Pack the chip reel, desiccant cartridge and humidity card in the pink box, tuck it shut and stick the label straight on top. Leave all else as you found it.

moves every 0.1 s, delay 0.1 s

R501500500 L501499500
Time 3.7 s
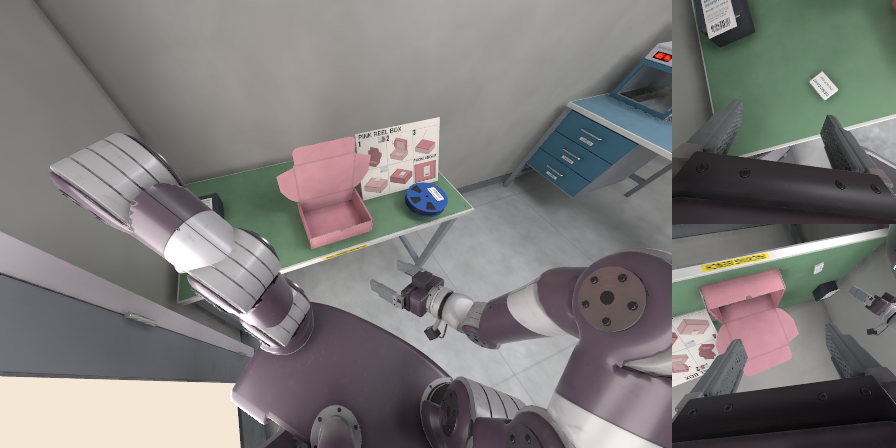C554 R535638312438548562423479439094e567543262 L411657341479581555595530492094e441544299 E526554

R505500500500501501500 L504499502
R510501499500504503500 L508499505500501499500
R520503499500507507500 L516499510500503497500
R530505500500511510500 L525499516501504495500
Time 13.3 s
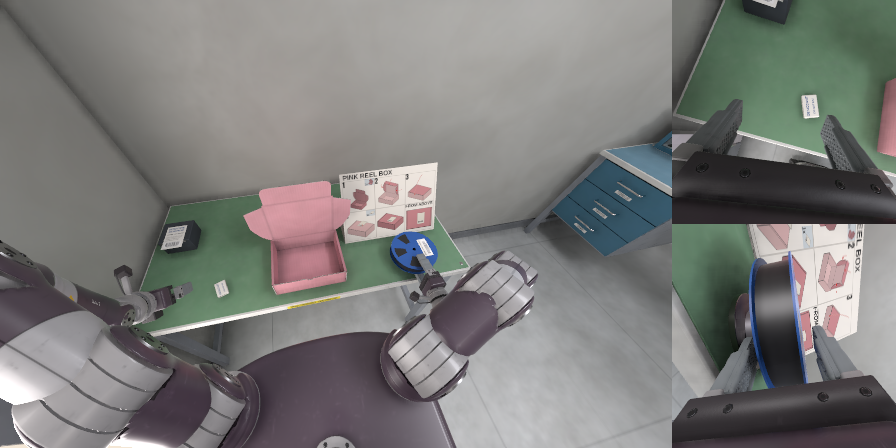C549 R580690365479509597498400508066e600616313 L381657319480579558595500532094e412547272 E488550

R500499499500500500460
R499499499500500500460
R499499499500500500490
R500499499500500500490
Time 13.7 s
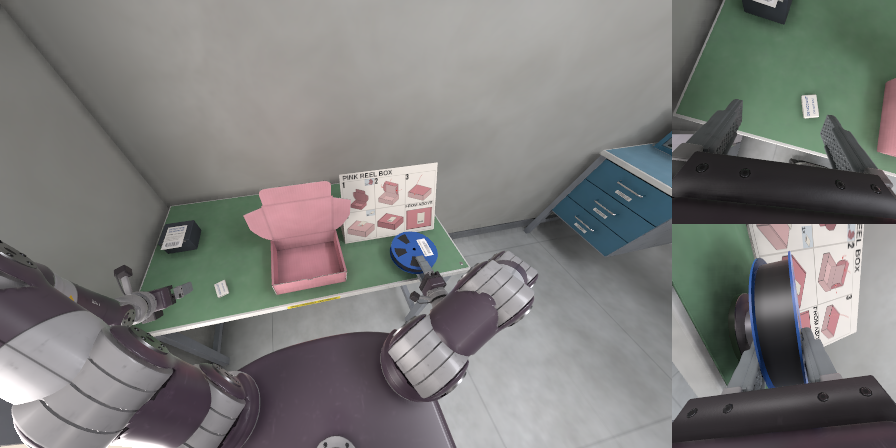C549 R580690365479508597498400508042e600616313 L381657319480579558595500532094e412547272 E488550

R500500499500500500490
R500499499
R500495499
R500490499
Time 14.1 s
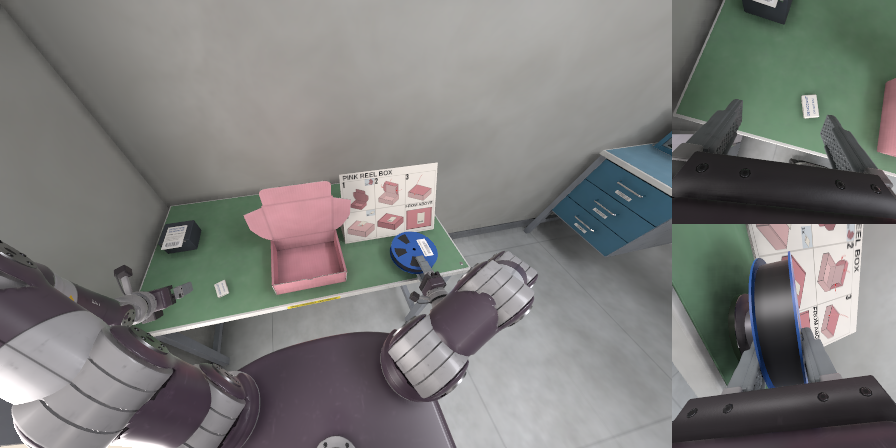C550 R580689365479508597498400508041e600615313 L381657319480579558595500532094e412547272 E488550

R499484499
R499480499500500500490
R500482499501500500490
R499486499501499500490
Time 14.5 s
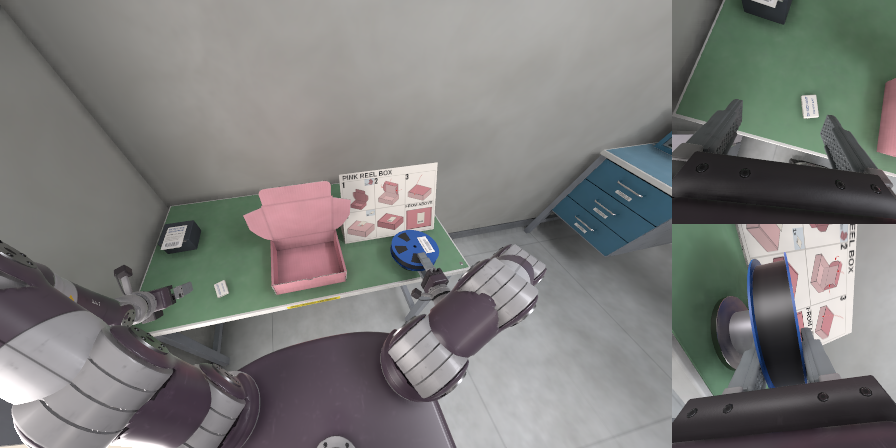C550 R580683364479510597498400510040e600608313 L381657318480579558595500532094e412547272 E488550

hold
R500496499502500500500
hold
hold
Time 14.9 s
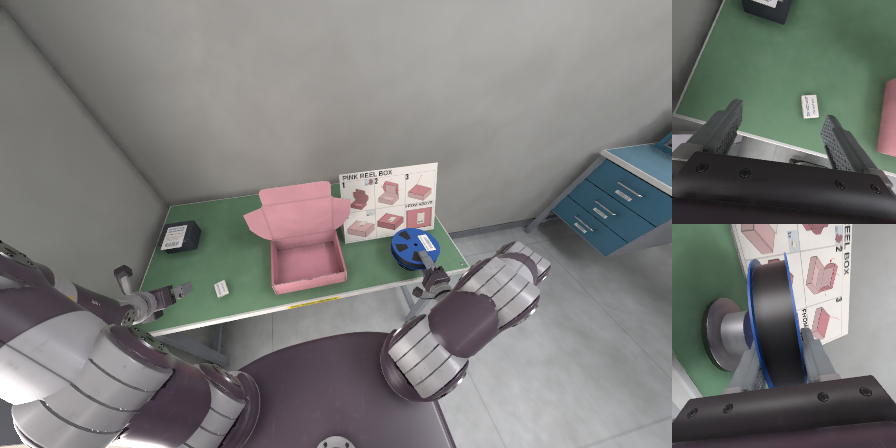C550 R580681364479510597498400510040e600607312 L381657318480579558595500532094e412547272 E488550

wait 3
R499498499502500500500
R499497499
hold
R499497498
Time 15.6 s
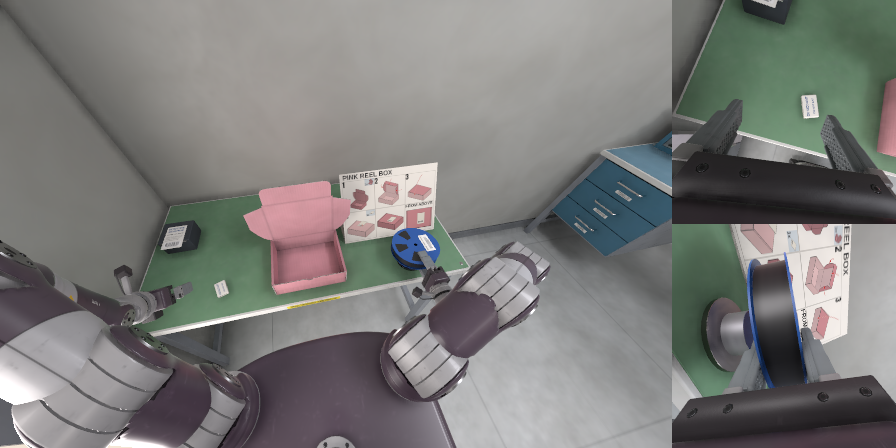C550 R580681364479509597498400509040e600607312 L381657318480579558595500532094e412547272 E488550

hold
hold
R494491498501498500500
R485483496500494499500
R472473494499490498500
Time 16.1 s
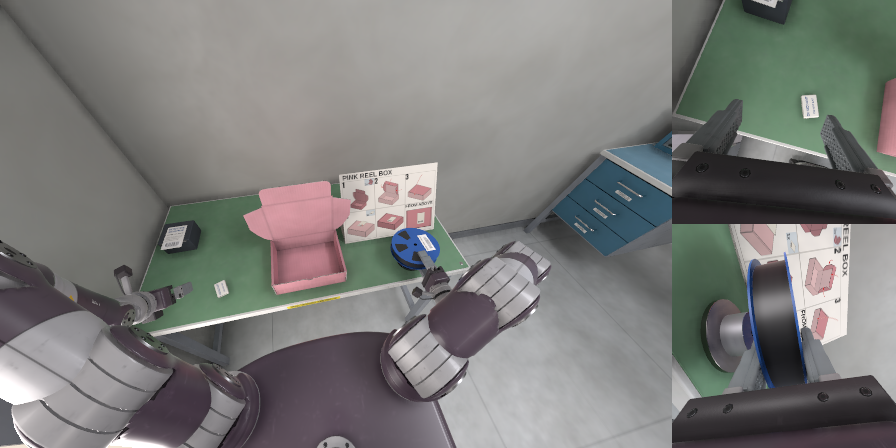C550 R578679364476510597497401510040e599603312 L381657318480579558595500532094e412547272 E488550

R461466493498486497500
R453465493498484497500
R449469493498484497500
R446474494498484497500
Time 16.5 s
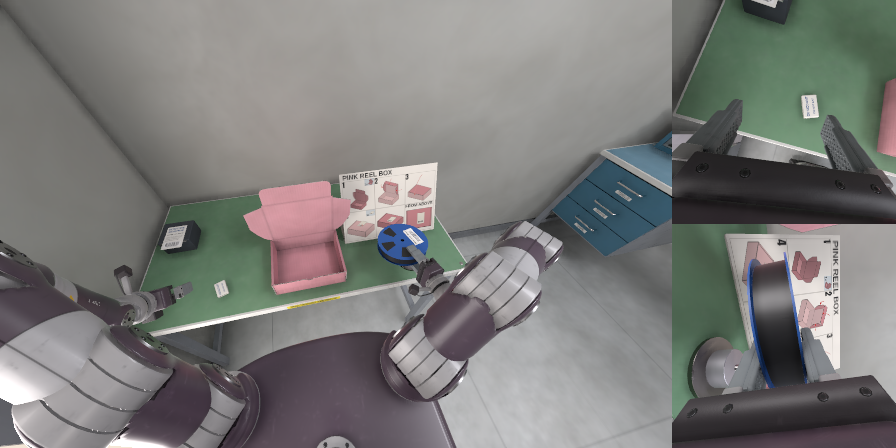C549 R561666362458517589490402514040e591585316 L381657319480579558595500532094e412547272 E488550

R445478494498484497500
R444483494498484497500
R443486495498484498500
R442490496497484498500
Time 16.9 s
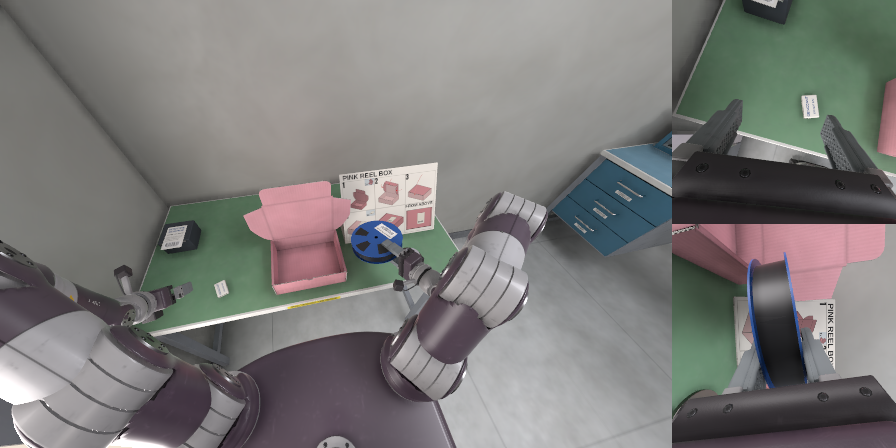C550 R537658359439525575480403516040e575574322 L381657318480579558595500532094e413547272 E488550

R442493496497484497500
R443496497497483497500
R443498498497483498500
R444500499497484498500
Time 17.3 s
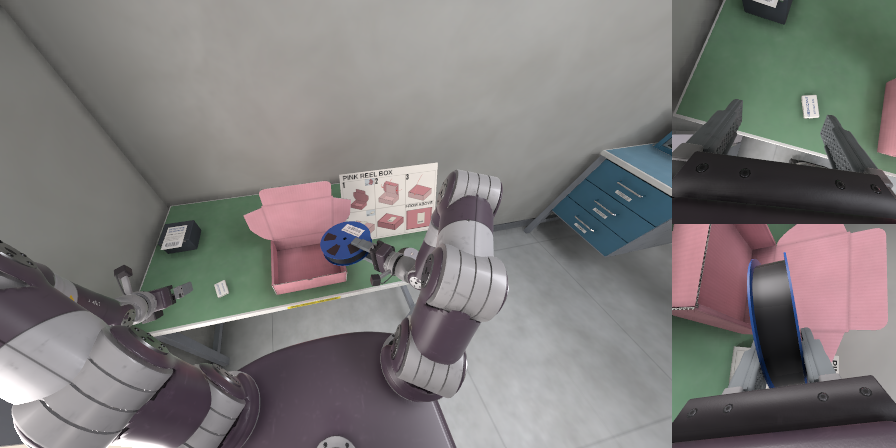C550 R515657359426533559471406516040e559568327 L381657318480579558595500532094e413547272 E488550

R445501500497485497500
R446502502497484497500
R450503504497485498500
R464501504499490499500
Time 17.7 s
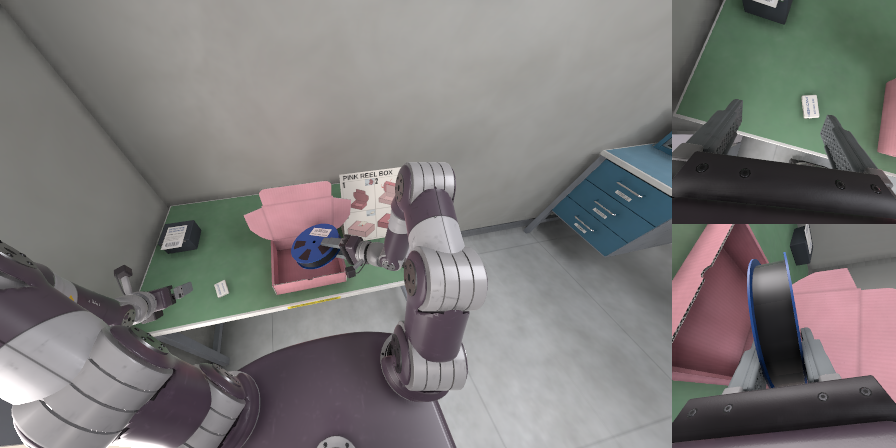C550 R487659360416541534461409514040e536566330 L381657318480579558595500532094e413547272 E488550

R481499502500495500500
R494498501500498501500
hold
R501498500
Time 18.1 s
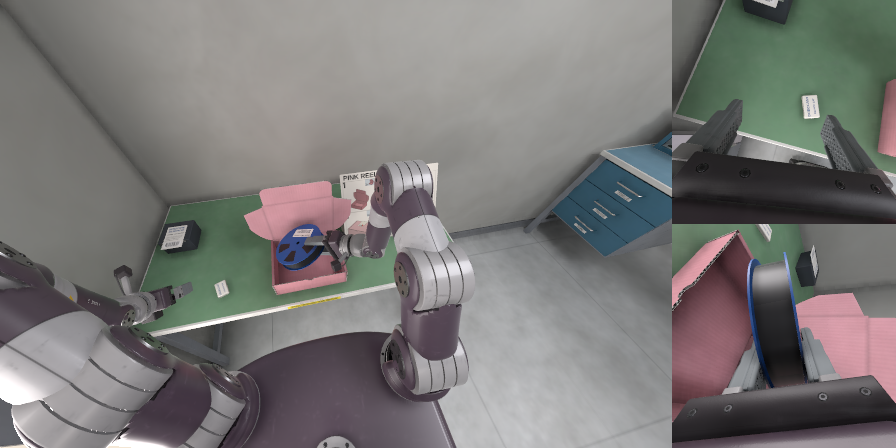C550 R479660360414543527459410512040e532566330 L381657318480579558595500532094e413547271 E488550

hold
hold
R501498499500500502500
R501501499
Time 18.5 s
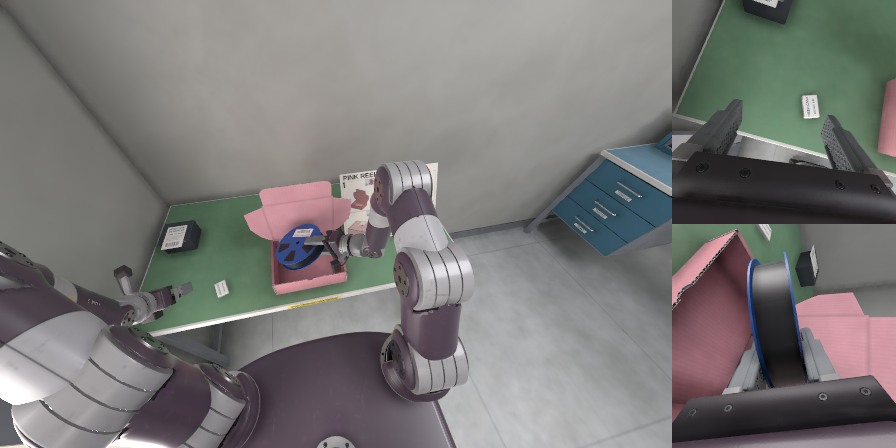C550 R479660361414543527459410513040e532566330 L381657318480579558595500532094e413547272 E488550

R500506501500500500500
R497515503499500498500
R495524505499500497500
R495526505499500497500
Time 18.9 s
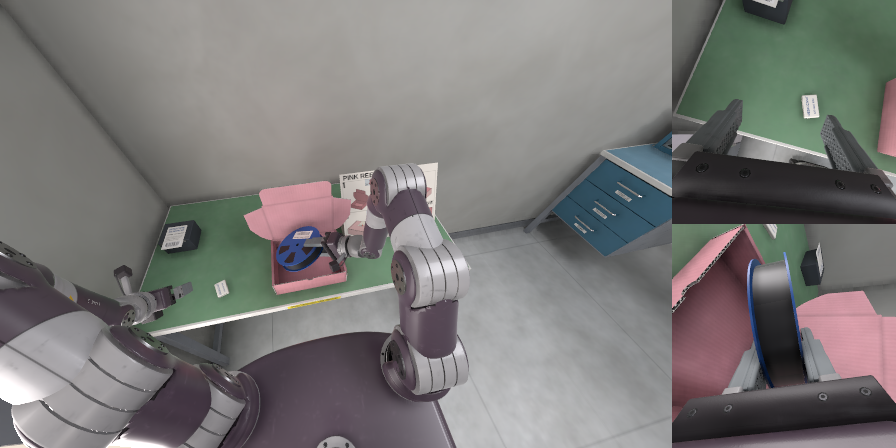C550 R477667362415546527456411514040e530572333 L381657318480579558595500532094e413547272 E488550

R497524503499500498500
R499520502500500499500
R501516500
R502513499
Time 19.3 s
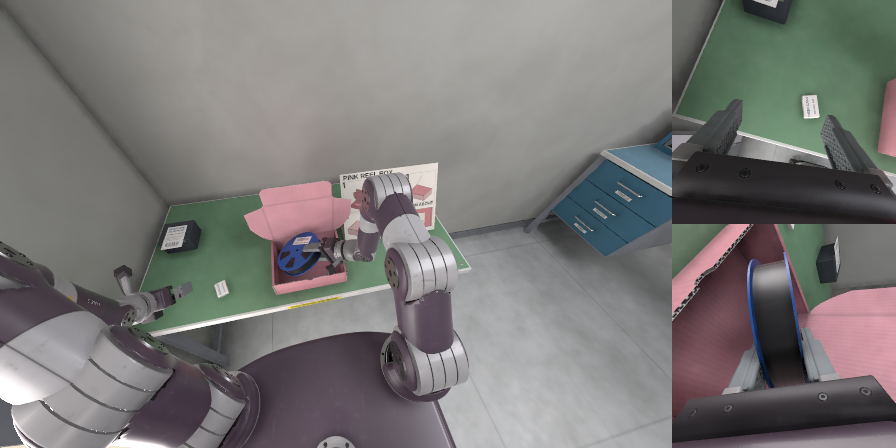C550 R476677363417549526453413515040e528580337 L381657318480579558595500532094e413547271 E488550

R501513500
R501511500
R501506499
R501502500500500500518
